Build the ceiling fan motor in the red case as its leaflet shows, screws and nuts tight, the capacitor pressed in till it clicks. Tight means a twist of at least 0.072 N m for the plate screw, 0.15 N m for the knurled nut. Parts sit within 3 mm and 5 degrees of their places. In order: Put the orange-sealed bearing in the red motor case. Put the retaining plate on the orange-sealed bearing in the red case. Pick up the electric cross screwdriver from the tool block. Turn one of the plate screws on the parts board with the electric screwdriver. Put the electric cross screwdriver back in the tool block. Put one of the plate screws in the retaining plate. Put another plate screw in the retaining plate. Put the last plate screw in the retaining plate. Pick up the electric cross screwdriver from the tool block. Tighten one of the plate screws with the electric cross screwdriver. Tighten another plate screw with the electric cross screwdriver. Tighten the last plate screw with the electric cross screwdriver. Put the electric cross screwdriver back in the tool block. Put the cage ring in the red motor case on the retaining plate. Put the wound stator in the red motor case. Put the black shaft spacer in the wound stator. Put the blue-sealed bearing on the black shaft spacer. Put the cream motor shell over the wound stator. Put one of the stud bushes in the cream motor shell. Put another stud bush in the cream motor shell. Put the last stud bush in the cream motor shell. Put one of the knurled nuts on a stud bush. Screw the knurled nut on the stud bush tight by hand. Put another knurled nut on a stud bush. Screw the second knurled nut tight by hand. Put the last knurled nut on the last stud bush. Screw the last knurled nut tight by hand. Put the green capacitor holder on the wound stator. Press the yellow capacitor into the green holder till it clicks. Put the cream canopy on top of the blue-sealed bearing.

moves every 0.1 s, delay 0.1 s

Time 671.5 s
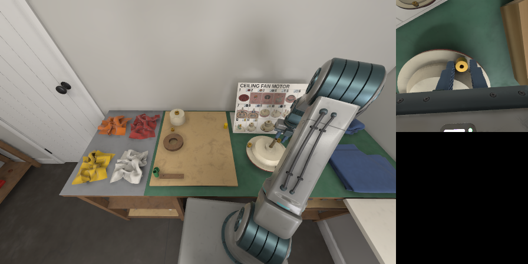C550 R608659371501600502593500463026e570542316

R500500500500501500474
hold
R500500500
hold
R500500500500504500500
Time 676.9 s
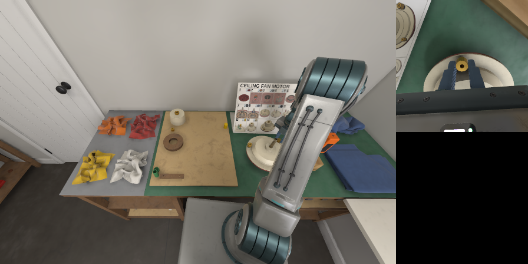C550 R608658371502600501552499415020e565542319

R501500500500523500500
R501500500500523500500
R501500500500519500500
R501500500500510500500
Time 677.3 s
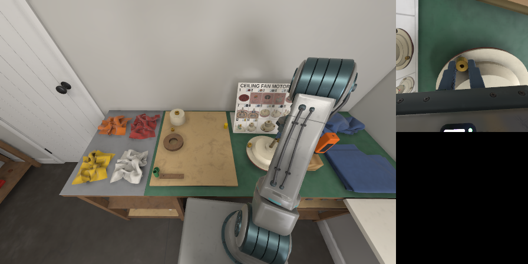C550 R609658370502600500522499402020e562543321

R501500500500503500500
hold
hold
R501500500500500500515
R501500500500500500505
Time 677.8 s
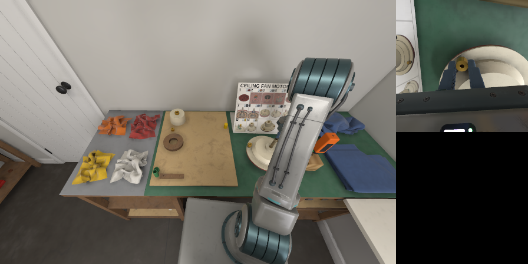C550 R609658370502600500516499401020e562543322

hold
hold
R499500500500492500500
R499500500500475500500
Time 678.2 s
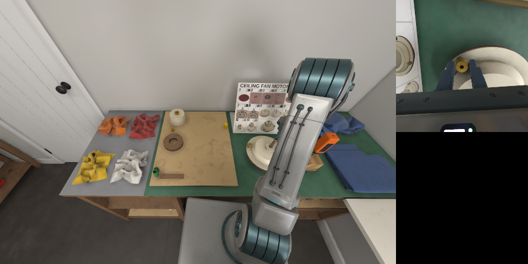C550 R609658370502600500516499401025e562543322

R500500500500461500500
R500500499500456500500
R500500500500455500500
R500500500500454500500
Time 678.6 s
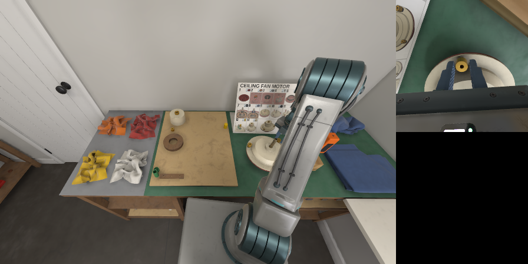C550 R608659371502600500560499420025e565542319

R501500501500461500500
R501500500500479500500
hold
hold
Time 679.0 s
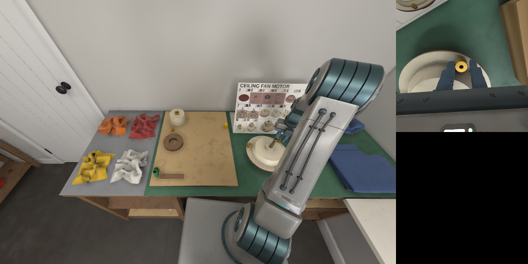C550 R608659371501600501592499461025e570542317

R500499500500500500474
hold
hold
hold
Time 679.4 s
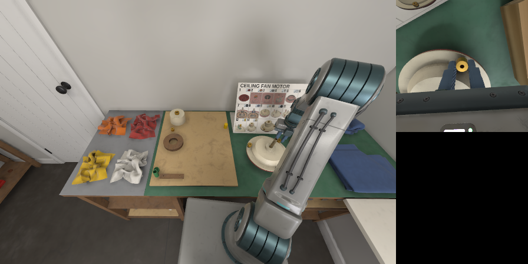C550 R608659371501600501592500462020e570542316

R500500500500504500500
R500500500500512500500
R500500501500519500500
R500500500500523500500
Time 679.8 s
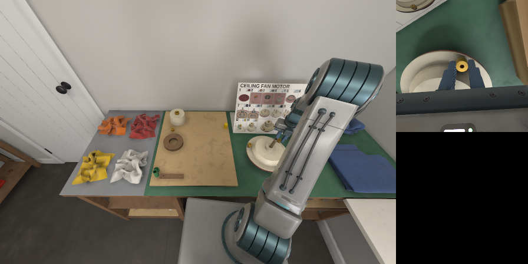C550 R608659371501600501589500455020e569542317

R499500500500523500500
R499499500500523500500
R499499500500522499500
R499499500500522499500
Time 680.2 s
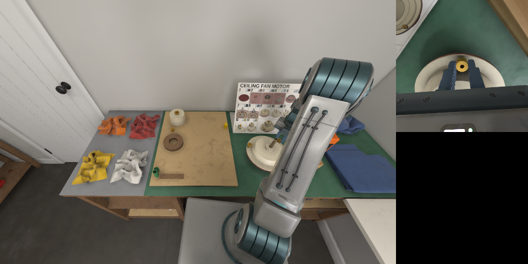C550 R608659371501600501569500428020e566542318

R499500500500522500500
R499499500500523500500
R499499500500523500500
R499499500500523500500
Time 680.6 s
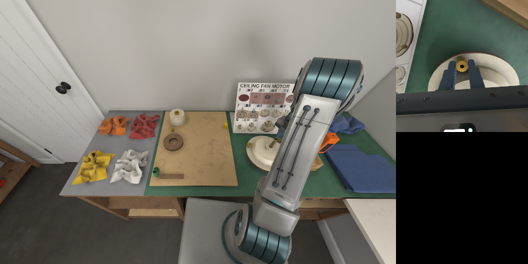C550 R609659371502600500542499409020e563542320

R499499500500519500500
R499499500500510500500
hold
hold
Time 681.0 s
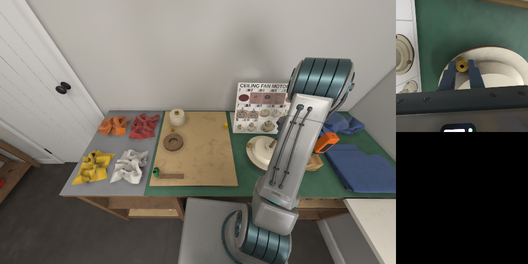C550 R609659370502600500517499401020e561543322

R499499500500500500515
R499499500500500500505
hold
hold
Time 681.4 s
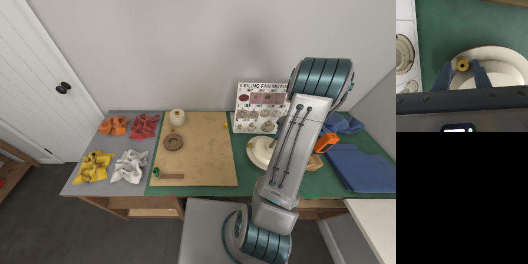C550 R609658370502600500517499401027e561543322

R500500499500493500500
R500500499500476500500
R500500500500462500500
R501501500500456501500
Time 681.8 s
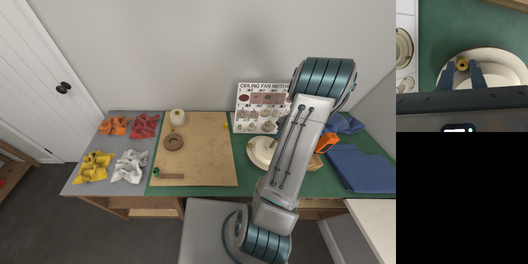C550 R609658370502600500532499405025e562542321

R501500500500455500500
R501500500500455500500
R500500500500462500500
R500500500500479500500
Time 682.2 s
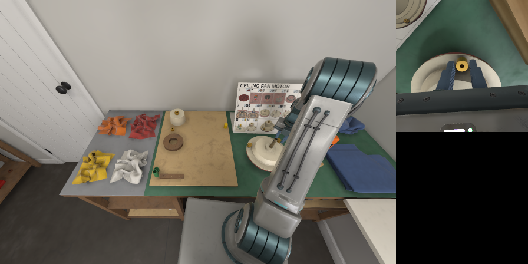C550 R608659371502600501583499444025e568542317

hold
R499500500500499500500
R500500500500500500475
hold
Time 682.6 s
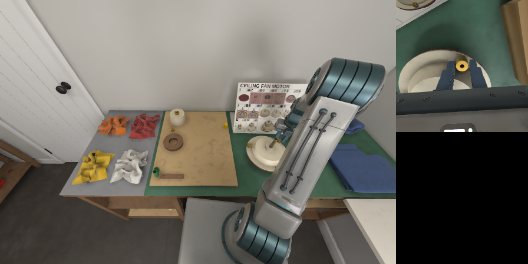C550 R608659371501600502592499461025e570542316

hold
hold
R500500500500504500500
R500500500500512500500
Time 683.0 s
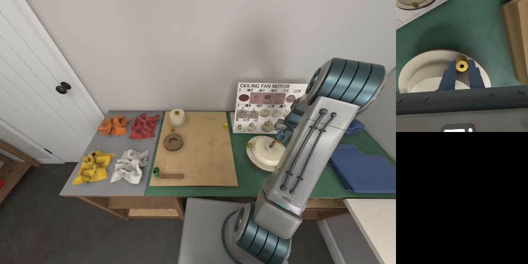C550 R608659371501600502592499461020e570542316

R500500500500519500500
R500500500500523500500
R500500500500523500500
R500499500500523500500
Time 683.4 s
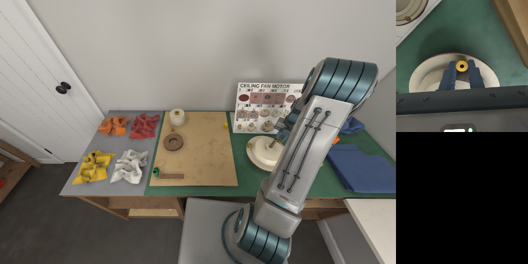C550 R608659371501600501578500437020e568542317

R500499499500521500500
R500499500500515500500
R500499500500510500500
R500499500500509500500
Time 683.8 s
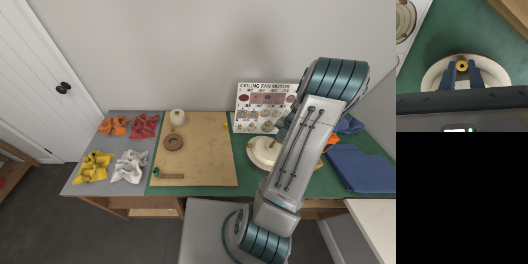C550 R608659371502600501560500420020e566542319

R500499500500509500500
R500499500500508500500
R500500500500498500500
hold
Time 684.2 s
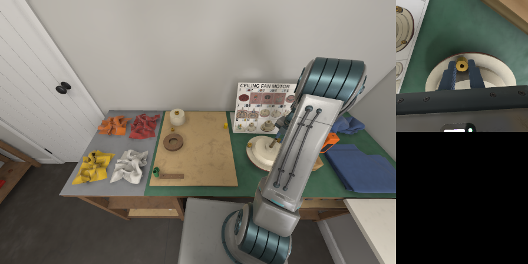C550 R608659371502600501552500414020e565542319

hold
R500500500500500500500
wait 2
R500500500500502500500
R500499500500503500500
R500499500500505500500
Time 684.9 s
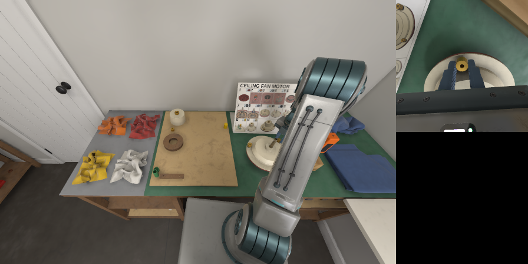C550 R608659371502600501554500416020e565542319

R500499500500505500500
R500499500500504500500
R500499500500503500500
hold
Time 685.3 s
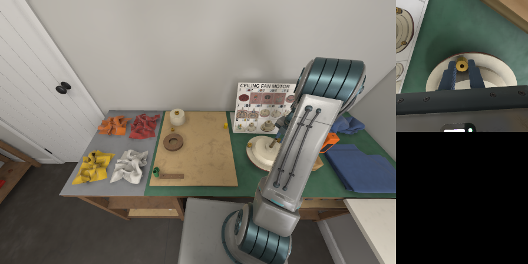C550 R608659371502600500550500413020e565542320

R500499500500502500500
R500499500500503500500
hold
R500499500500502500500
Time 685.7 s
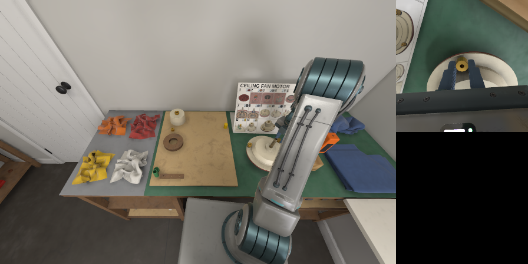C550 R609659371502600500548500412020e564542320

R499499500500502500500
R499499500500503500500
hold
R500499500500502500500
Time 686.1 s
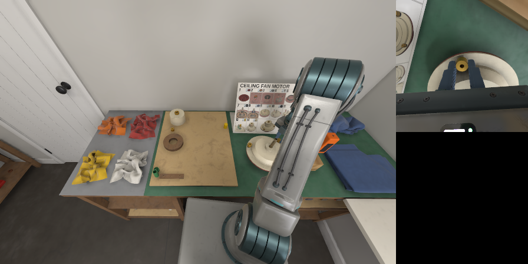C550 R608659371502600500546499411020e564542320

R500499500500503500500
R500499500500504500500
R500500500500504500500
hold
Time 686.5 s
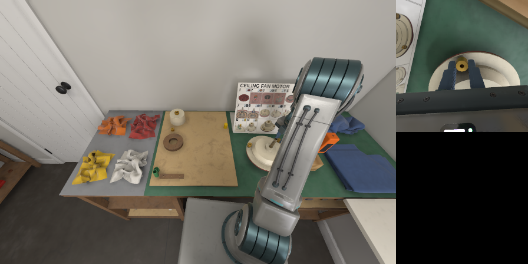C550 R609659371502600500544499410020e564542320

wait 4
R499501500
hold
R499501500500501500500
hold
hold
R499501500500502500500
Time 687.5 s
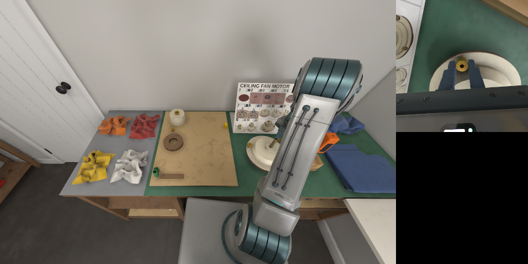C550 R609659371502600500542500409020e564542320

R499501500500504500500
R499501500500505500500
R500501501500505500500
R500501501500505500500
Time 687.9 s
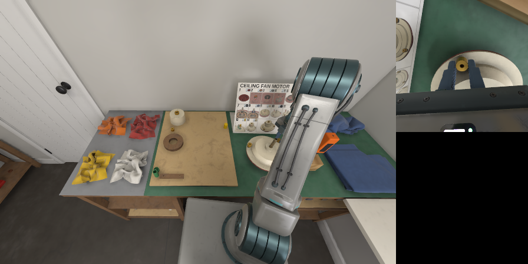C550 R609659371502600500538500408020e563542320

R500501501500505500500
R499501500500505500500
R499501500500506500500
R499500500500506500500
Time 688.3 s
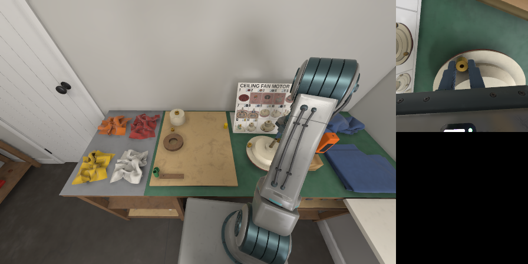C550 R609659371502600500532500405020e563542321

R499500500500505500500
R499500500500504500500
hold
hold
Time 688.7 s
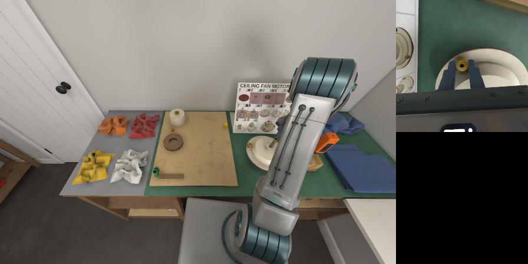C550 R609659370502600500526500403020e562542321

hold
R500500500500501501500
R500500500500502501500
R500500500500502500500
R500500500500502500500
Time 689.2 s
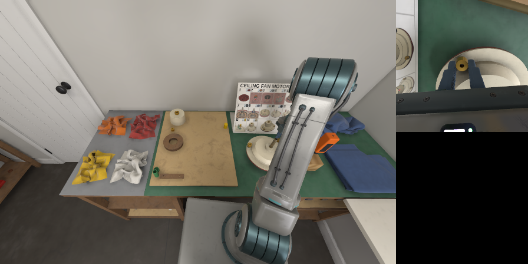C550 R609659370502600500525500403020e562543321

R500500500500502500500
R500500499500502500500
R500501499500502500500
R500500499500502500500
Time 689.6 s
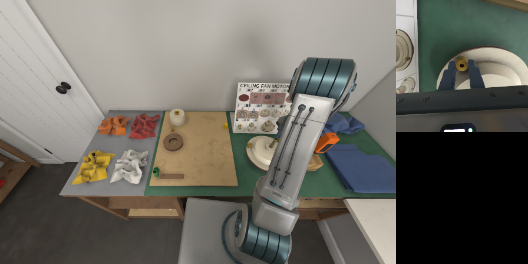C550 R609659370502600500523500403020e562543321

R500500499500502500500
R500500500500502500500
R500500500500502500500
hold
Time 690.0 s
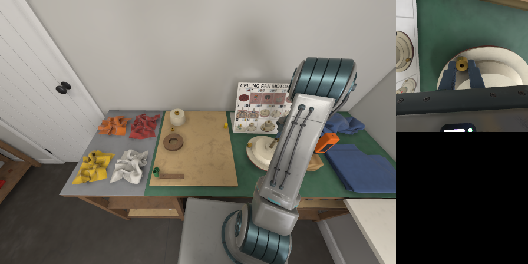C550 R609659370502600500520500402020e562542321

hold
R500500500500501500514
R500500500500501500505
hold
